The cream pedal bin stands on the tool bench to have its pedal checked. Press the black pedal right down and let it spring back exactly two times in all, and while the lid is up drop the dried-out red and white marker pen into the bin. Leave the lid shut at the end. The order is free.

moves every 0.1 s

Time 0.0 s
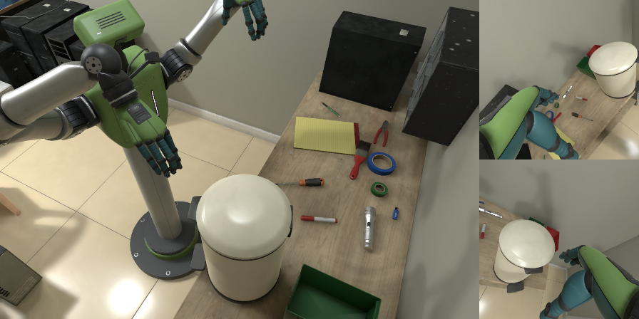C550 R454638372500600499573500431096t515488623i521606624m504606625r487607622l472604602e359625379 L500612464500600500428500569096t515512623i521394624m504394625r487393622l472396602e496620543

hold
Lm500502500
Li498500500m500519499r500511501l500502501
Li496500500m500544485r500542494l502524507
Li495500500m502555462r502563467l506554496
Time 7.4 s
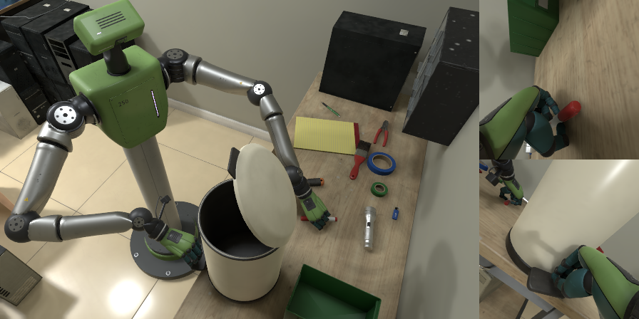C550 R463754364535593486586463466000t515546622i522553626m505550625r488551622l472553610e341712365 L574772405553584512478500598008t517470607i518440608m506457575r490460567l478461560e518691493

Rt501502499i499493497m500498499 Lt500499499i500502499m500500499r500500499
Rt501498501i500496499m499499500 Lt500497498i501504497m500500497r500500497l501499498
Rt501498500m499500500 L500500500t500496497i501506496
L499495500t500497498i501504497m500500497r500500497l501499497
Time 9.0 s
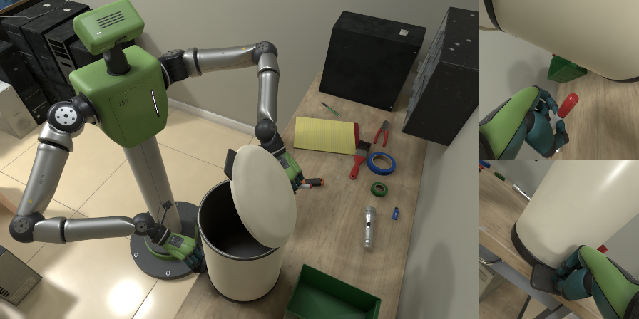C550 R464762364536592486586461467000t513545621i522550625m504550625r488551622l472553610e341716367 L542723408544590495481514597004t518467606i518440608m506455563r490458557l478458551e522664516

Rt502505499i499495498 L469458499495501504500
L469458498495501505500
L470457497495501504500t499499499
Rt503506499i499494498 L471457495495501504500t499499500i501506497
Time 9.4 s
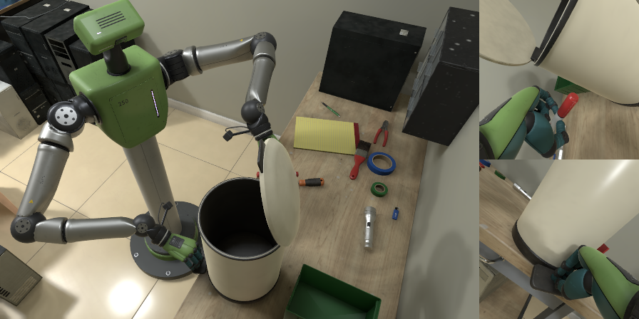C550 R464763364536592486586461467000t513546621i522550625m504550625r488551622l472553610e341717367 L530707407540591488481521596004t518467606i518440608m506455563r490457556l478458551e521658519

L471457493495501504500t499500500e494480500
L471458492495501504500t499501500i501504498m500500501r500500501
L471458491495501504500m500500502r500501502l501501501
L471461486495502504500m500500503l501501502
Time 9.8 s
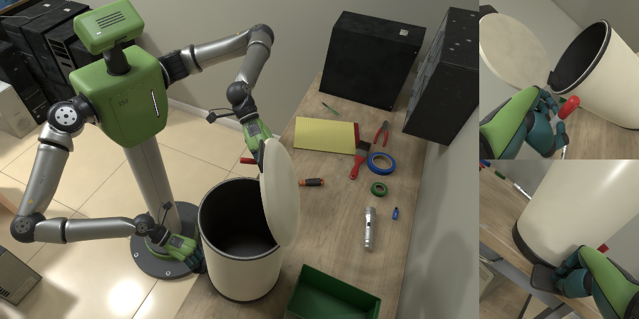C550 R464763364536592486586461467000t513547622i522551626m504551625r488551622l472553610e341717367 L517688403534592480482527594006t518469606i518441608m506455564r490458557l478458552e518649518

L472464479495502504500r500501502
L474470469495501504500
L476477462494501504500
L480485456494501504500e487493464
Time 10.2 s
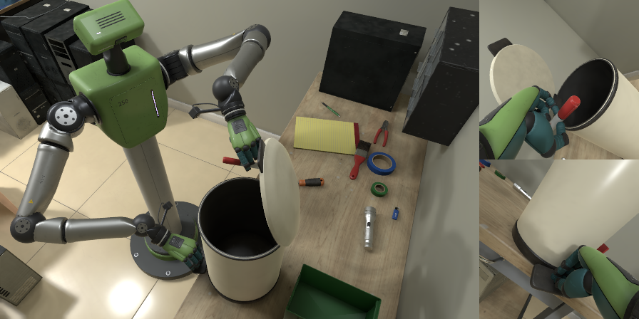C550 R464763364536592486586461467000t513547622i522551626m504551625r488551622l472553610e341717367 L504673388527592471482535592006t518469606i518441608m506455566r490458559l479459553e514644507

L484491452494501504500e486497462
L486498450493501504500t499498499
L489506452494501504500i501505498r500499499
L494521459495501503500t500497499i501505497m500500498r500499498l500500499
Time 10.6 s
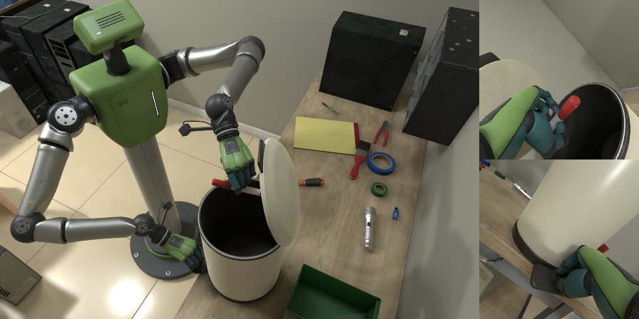C550 R464763364536592486586461467000t513547622i522551626m504551625r488551622l472553610e341717367 L498673367521590463481541589006t517469606i519441608m506455566r490458559l479459553e508645490

L499535468496501502500t500497499i501506497l500499498
L504540482t500496498i501507496m500500498r500499498
R499510499 L506536493
L505526499t500497498i501506496m500500499
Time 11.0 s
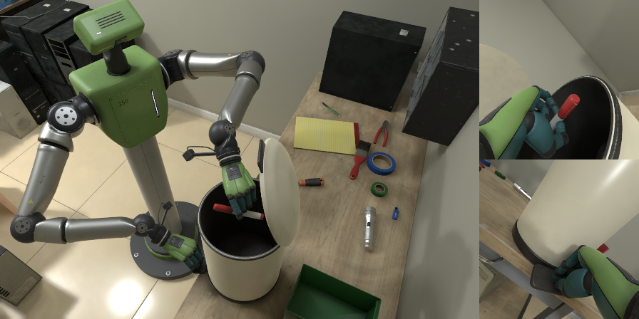C550 R464763364536592486586461467000t513547622i522551626m504551625r488551622l472553610e341717367 L499689360520590461481543588005t518468606i518441608m506455564r490457557l478458551e508654483

L503516500t499500499i500504497
L502507499t499501500i501504498m500500501r500501501l500501501
Lm500500502r500501502
Lm500500503l501501502
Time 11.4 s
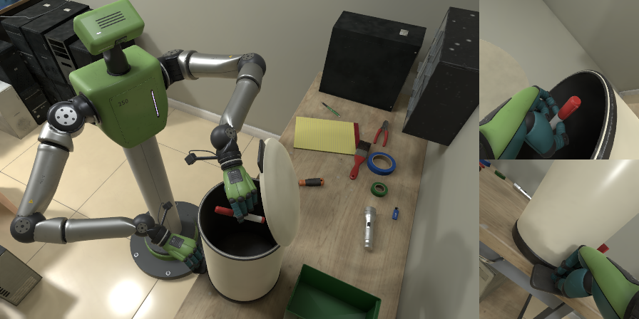C550 R464763364536592486586461467000t513547622i522551626m504551625r488551622l472553610e341717367 L500692360520590460481543588006t517469606i519441608m506455564r490458558l478459552e509656483

Lt500499499
hold
hold
L501501499
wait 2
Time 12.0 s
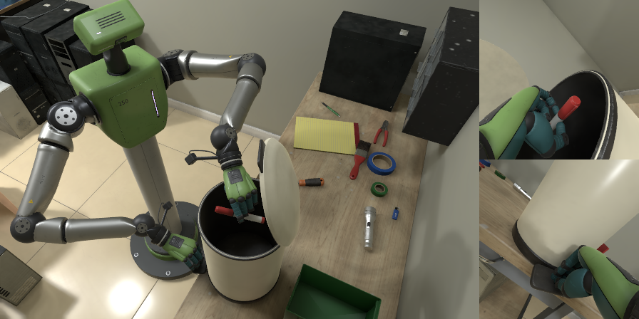C550 R464763364536592486586461467000t513547622i522551626m504551625r488551622l472553610e341717367 L500692360520590460481543588006t517469606i519441608m506455566r490458559l479460553e509656483

Lr500500501
L501500499t500499500i500501499
L501499499t500501500i500499500r500500499
L500497499r500500499
L500497499t500502500i500499500
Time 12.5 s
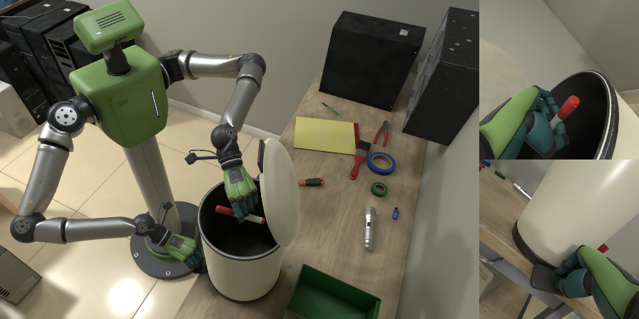C550 R464763364536592486586461467000t513547622i522551626m504551625r488551622l472553610e341717367 L500691360520590460481543588008t517470606i519440608m506455566r490458559l479460554e509656483

L500497499t500503501i500498500
L500497499t500504500i500497500
L500493499t499508501i499489500m500501503r500500502l500500502
L498488500t498510501i498485499m500501505l500502503
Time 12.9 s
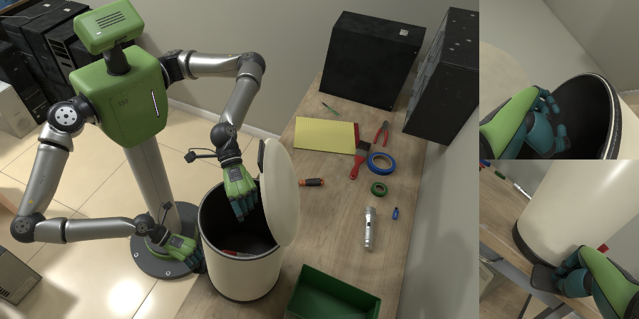C550 R464763364536592486586461467000t513547622i522551626m504551625r488551622l472553610e341717367 L500689360520589460481543588015t517475607i518435608m506456567r490458559l479460554e509655483

L495477502t497514508i497482506m500500505
L494466505t498515513i497483514m500500504r499500502l500501503
L494462517t500517515i499483516m500500503
L496464530t501519509i500484510r500500502
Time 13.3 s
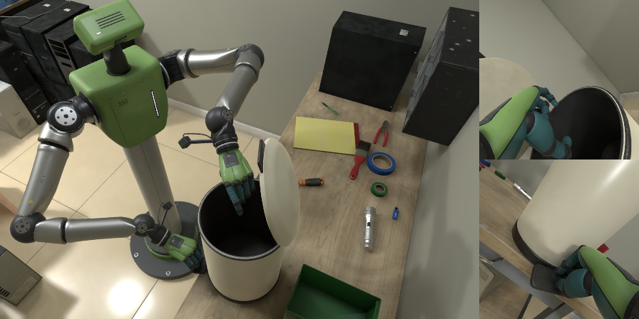C550 R464763364536592486586461467000t514547622i522551626m504551625r488551622l472553610e341717368 L497678362520589460481544588041t515491618i515414619m506456573r490458562l479461557e508648486

L499472541t503517503i501489503r500500502l501500502
L500483549t500510499i500490498r500500502e512487544
L502489552t499506498i500494498l500500501
R499509499 L502491553501500500500t498503499r500501501
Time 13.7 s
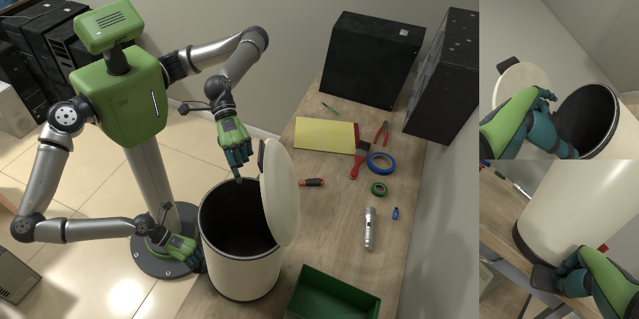C550 R464763364536592486586461467000t513547622i522551626m504551625r488551622l472553610e341717367 L496666384521589460481544588069t516510623i515396624m506456574r490458564l479461559e513643505

R499505499 L503492553
R499499499 L502491552r500501501
R499489499i498493497 L502492548
R499477500 L501494540r500501501
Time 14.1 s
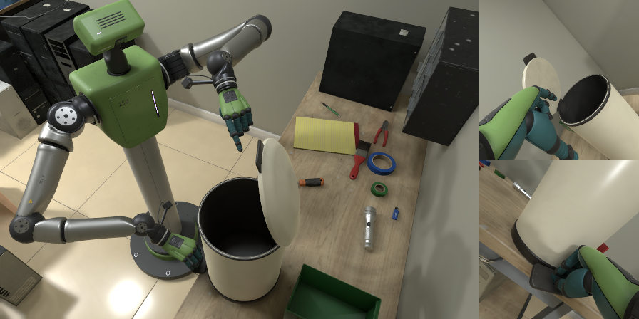C550 R463762364535593486586462466000t514546623i522551626m504550626r488551622l472553610e341716367 L497662407521589460481544588072t515512623i515395624m506456574r490459565l478461559e516644525

R493472500t502505498 L501495528
R484472501t503507498 L501497517
R477478502 L500499508
R474484503
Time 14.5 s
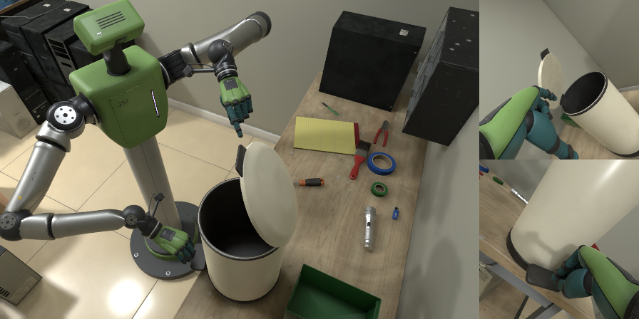C550 R457750364535593486586462466000t513544623i521549625m504550625r488551622l472553610e334709366 L497660415521589460481543588072t515513623i515395624m506456574r490460566l478461559e516645533

R479491503t503506498i500495498m501498499
R487495502t503503499i500497499
R494498501t502499500i501500500m500500499
Rt501498500
